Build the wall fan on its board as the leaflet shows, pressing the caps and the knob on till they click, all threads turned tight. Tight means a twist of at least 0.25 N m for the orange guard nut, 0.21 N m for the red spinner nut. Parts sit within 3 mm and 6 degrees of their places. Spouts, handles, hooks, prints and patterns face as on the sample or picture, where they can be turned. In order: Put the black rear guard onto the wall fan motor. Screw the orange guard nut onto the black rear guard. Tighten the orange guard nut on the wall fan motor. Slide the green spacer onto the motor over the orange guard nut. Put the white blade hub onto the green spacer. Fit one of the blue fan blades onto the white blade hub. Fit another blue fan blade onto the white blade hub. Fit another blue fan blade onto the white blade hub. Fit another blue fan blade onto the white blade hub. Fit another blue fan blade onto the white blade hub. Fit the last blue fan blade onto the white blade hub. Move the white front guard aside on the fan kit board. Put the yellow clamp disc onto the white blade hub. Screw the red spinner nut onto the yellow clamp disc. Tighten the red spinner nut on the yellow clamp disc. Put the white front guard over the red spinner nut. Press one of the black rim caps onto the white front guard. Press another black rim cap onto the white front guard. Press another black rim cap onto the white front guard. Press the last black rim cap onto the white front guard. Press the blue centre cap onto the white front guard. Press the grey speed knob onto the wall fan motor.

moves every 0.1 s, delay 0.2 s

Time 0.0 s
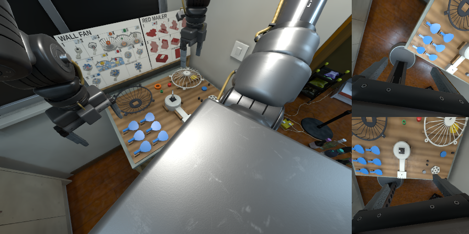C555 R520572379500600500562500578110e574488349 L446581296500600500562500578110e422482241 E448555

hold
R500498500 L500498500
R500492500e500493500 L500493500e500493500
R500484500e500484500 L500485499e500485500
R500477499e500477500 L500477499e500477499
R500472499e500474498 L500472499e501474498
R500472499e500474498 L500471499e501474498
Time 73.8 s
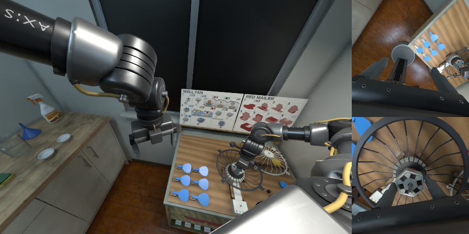C539 R594667336500600500565500576072e639566308 L485586311500600500593500536110e438487276 E478539

R469462505500491500500
R452476507500489500500e474504534
R442496508500487500500e461506546
R439509509500486500500e452504550
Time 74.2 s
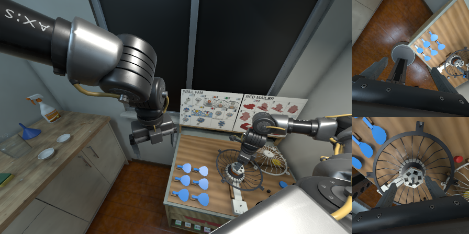C539 R586653338500600500559500581072e635565314 L485586311500600500593500536110e437487277 E478539

R441519509499486500500e447502549
R443524508500486500500e445505544
R445528507500486500500e444513537
R446530506500487500500e445520530
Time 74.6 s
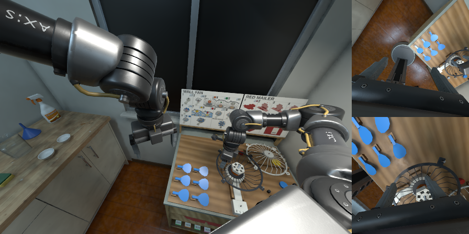C539 R564657341500600499543501590072e616566332 L485586311500600500593500536110e438487276 E478539

R450534506500488500500e449526522
R456537506501489500500e454526516
R470534504501491501500
R484528502500494501500
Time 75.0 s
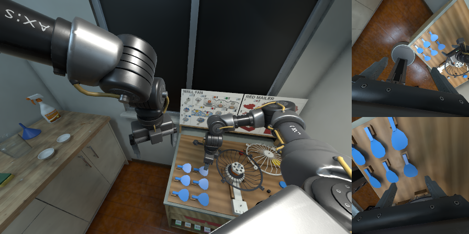C539 R544669344501600499527501596072e596575342 L485586311500600500593500536110e438487276 E478539

R494516500
hold
R500500500501500500500
hold
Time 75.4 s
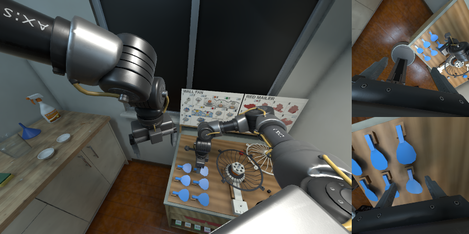C539 R537678345500600499520501598072e591580343 L485586311500600500593500536110e438487276 E478539

hold
R500507500500500500460
R500516500500500500460
R501522500500500500460
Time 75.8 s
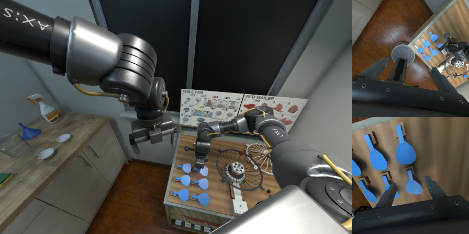C539 R537678345500600500519500598072e591580343 L485586311500600500593500536110e438487276 E478539

R500523501500500500460
R500519501
R500514500
R500507500
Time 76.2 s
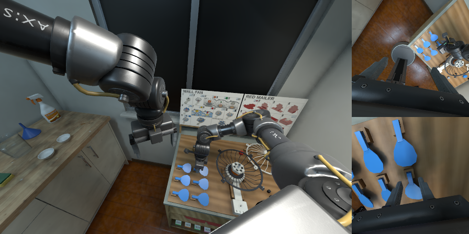C539 R537687345500600500519500598026e589586342 L485586311500600500593500536110e437487276 E478539

hold
hold
hold
hold
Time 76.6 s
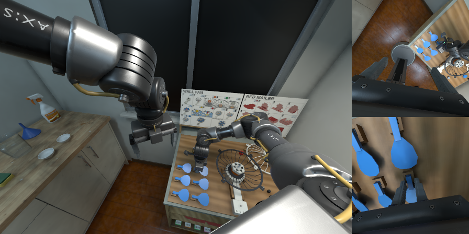C539 R537689345500600500519500598022e588587341 L485586311500600500593500536110e438487276 E478539

hold
R500500500500500500478
hold
hold
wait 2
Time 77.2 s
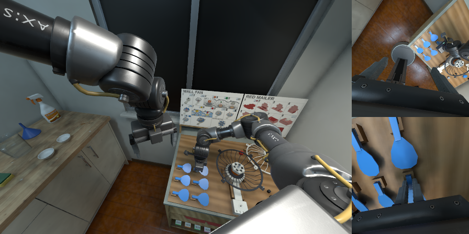C539 R537689345500600500519500598011e589587341 L485586311500600500593500536110e438487276 E478539

hold
R500496500
R500490500
R500481500
R500472500e504480505
R502461499
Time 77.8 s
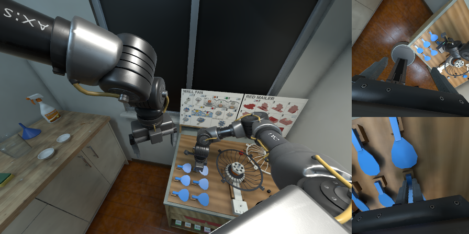C539 R538687345500600500520500598011e590585342 L485586311500600500593500536110e438487276 E478539

R504451499
R510445498
R515443498e521460500
R524447496e524452497
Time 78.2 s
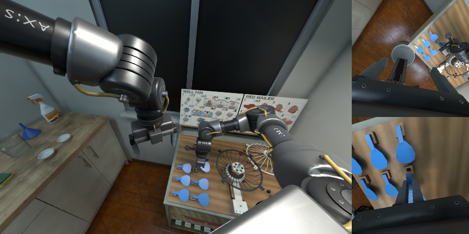C539 R539672345500600500520500598011e594574343 L485586311500600500593500536110e438487276 E478539

R532452495e528450492
R540458493
R547467492
R553476491
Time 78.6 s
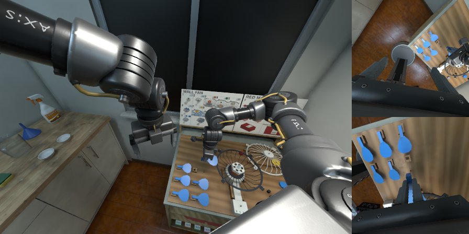C539 R549652343500600500519500598011e606557340 L485586311500600500593500536110e438488276 E478539

R557486491
R558493491
R558498492
R558503491
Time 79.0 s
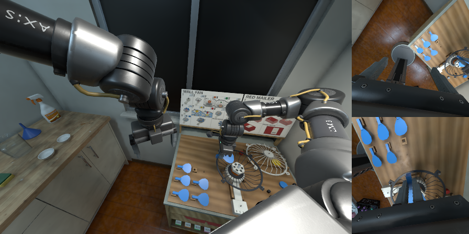C539 R569643340500600500519500598011e626554324 L485586311500600500593500536110e437487276 E478539

R558508491
R553517491
R546528492
R534533495
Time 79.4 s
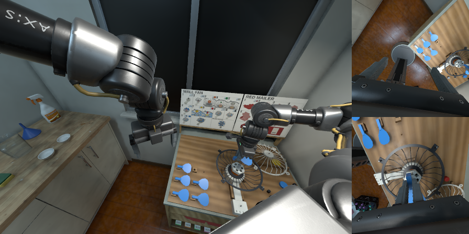C539 R591645336499600500519500598011e641557305 L485586311500600500593500536110e438487276 E478539

R519531498
R507522500
R500511500
R499503500
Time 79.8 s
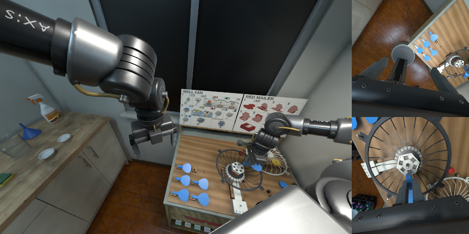C539 R603657334500600500519500598011e644559301 L485586311500600500593500536110e437487276 E478539

hold
hold
R500505499499500499500
R499511499498500499500
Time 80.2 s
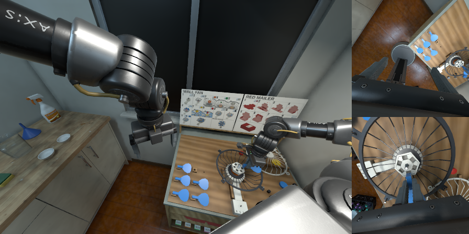C539 R603658334500600500519500598011e644559301 L485586311500600500593500536110e438487276 E478539

R498514500
R499512501499500500500
R500511500
R500510499
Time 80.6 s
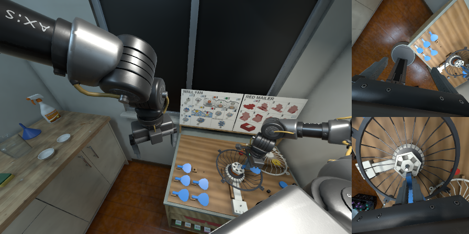C539 R603662334501600498519502598011e642560304 L485586311500600500593500536110e438487276 E478539

R500506499
hold
hold
R500500500500500500511
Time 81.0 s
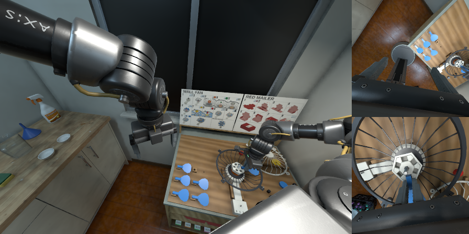C539 R603666334501600498520502598011e641561305 L485586311500600500593500536110e438487276 E478539

hold
hold
hold
R499498500
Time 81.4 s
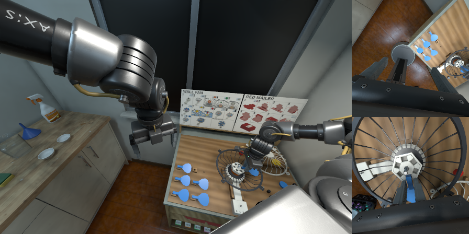C539 R603666334500600498520502598022e641561305 L485586311500600500593500536110e438487276 E478539

R499490500
R498480500500498500500
R496470499500487500500
R490466498500474500500
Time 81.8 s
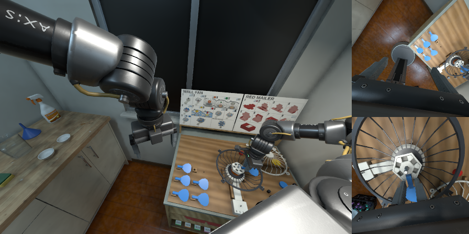C539 R603662334500600498519502598022e642560303 L485586311500600500593500536110e438487276 E478539

R478468496500463500500
R466475495500456499500
R458488495500454499500e481497531
R456499495500453500500e476497536
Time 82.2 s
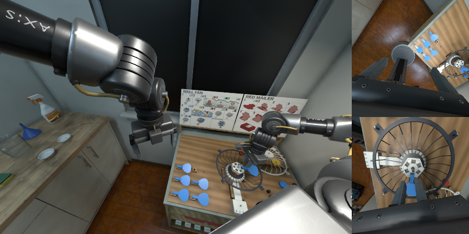C539 R595650333501600499475501597022e641558305 L485586311500600500593500536110e437487277 E478539

R457507494499453500500
R459511494499452501500
R461514494500453501500
R462515494500453501500
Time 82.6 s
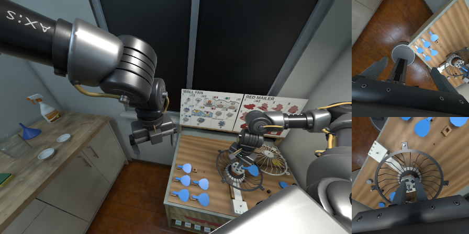C539 R579652331502600499422502563022e631558319 L485586311500600500593500536110e438487276 E478539

R462516494500454501500e465509531
R463516495500454500500
R462517495500453500500
R462517494500453501500
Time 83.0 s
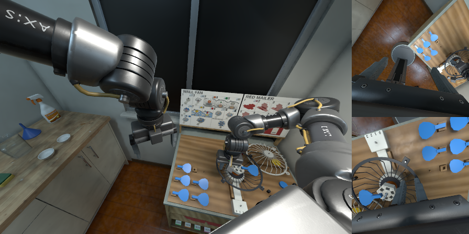C539 R564658329501600500400501505022e617562332 L485586311500600500593500536110e438487276 E478539

R462518494500453501500
R462520494500453501500e457516520
R462522494500453500500
R462525494499453500500
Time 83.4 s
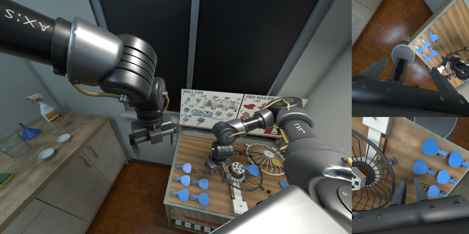C539 R550665327500600501417501445022e602568341 L485586311500600500593500536110e438487276 E478539

R465527495499456500500
R470530495500460500500
R481526497500470501500
R490521498500479501500
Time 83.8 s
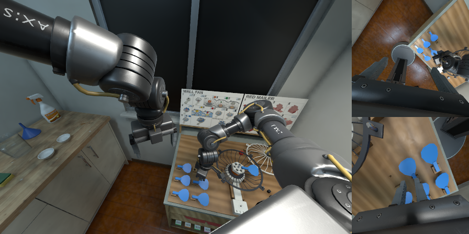C539 R536675325501600500462500408022e586577345 L485586311500600500593500536110e438487276 E478539

R497512499500489501500
hold
R500500500
R499499500500500500500
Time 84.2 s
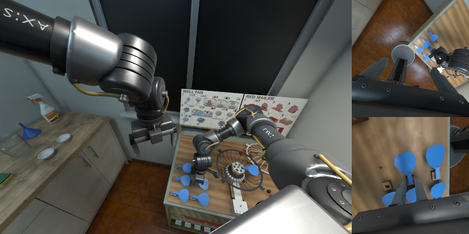C539 R533681325500600500481500402022e583581345 L485586311500600500593500536110e437487276 E478539

hold
R500503500
R501509501
R501514501
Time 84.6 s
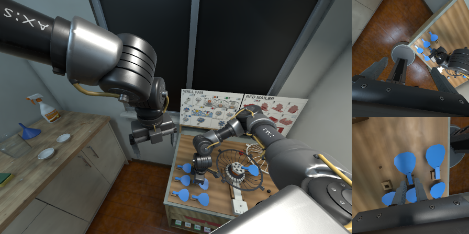C539 R533681325500600500481500402022e583581345 L485586311500600500593500536110e438487276 E478539

R500516501e496508498
R500516500
R499513500
R500508500
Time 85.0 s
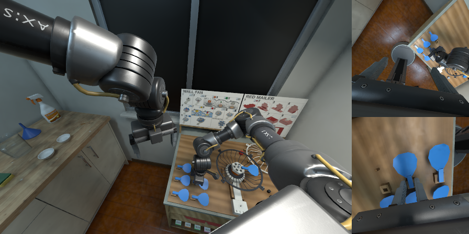C539 R533687325500600500481500402022e582584344 L485586311500600500593500536110e437487276 E478539

R500504499
hold
R500500500
hold
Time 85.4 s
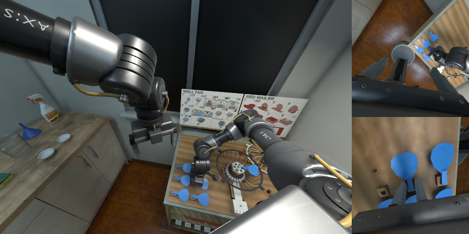C539 R534690325500600500481500402022e582586344 L485586311500600500593500536110e438487276 E478539

hold
hold
R500500500500500500478
hold
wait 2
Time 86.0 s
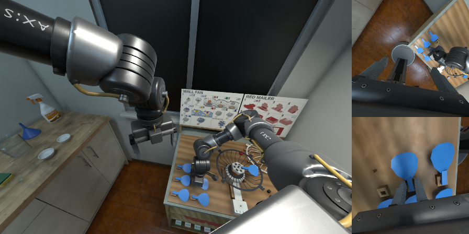C539 R533689325500600500481500402022e582586344 L485586311500600500593500536110e438487276 E478539

hold
hold
R500496499
R500489499
R500479500500501500500
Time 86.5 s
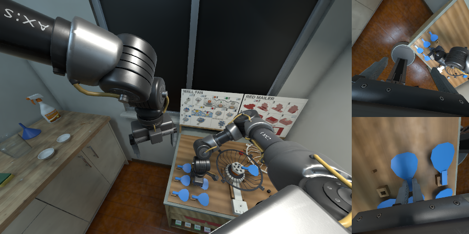C539 R534689325500600500481500402011e582585344 L485586311500600500593500536110e438487276 E478539

R501469500500504500500
R505459500500509500500
R511450500500515499500
R521447501500519499500
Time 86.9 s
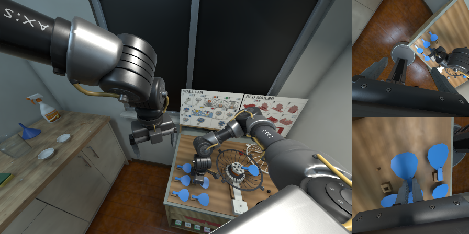C539 R534680325499600500477500403011e584578345 L485586311500600500593500536110e438487276 E478539

R533450502500522499500e536460495
R545460502500524500500e551464485
R554470502499526500500
R560481501499526500500
